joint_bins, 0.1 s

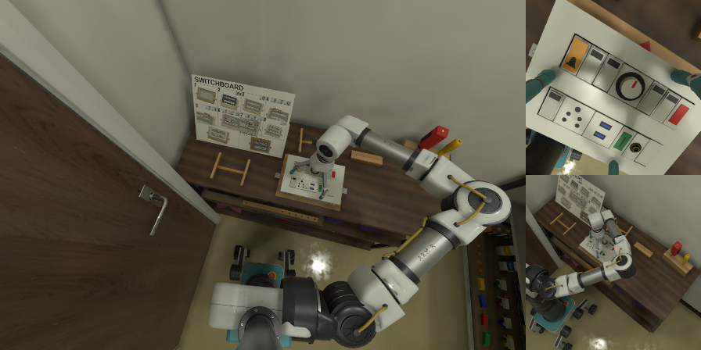R joints 122 49 -118 107 -78 77 -28, 507 -178 73, 0 0 -100, -15 -99 0, 167, tips 0 -90 200, 77 45 199, -78 45 199. Torso joints 237. Base. Camera 161 -3 954, 36 4 -93, 9 -100 0

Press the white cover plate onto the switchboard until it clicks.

126 128 128 128 127 127 128 242 128 128 128 128 128 128 128 128 128 128 128 128 128
